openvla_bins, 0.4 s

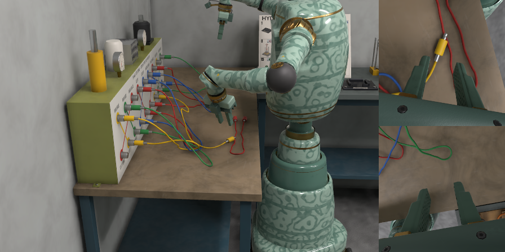R 149 -438 2248, -14 91 40, 11 -38 92, 34. L 137 -19 1752, 27 71 65, 80 21 -56, 34. Base. Camera 1586, -3 -92 -39

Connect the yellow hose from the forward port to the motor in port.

128 128 128 128 128 128 78 128 136 131 130 129 127 78 128 128 128
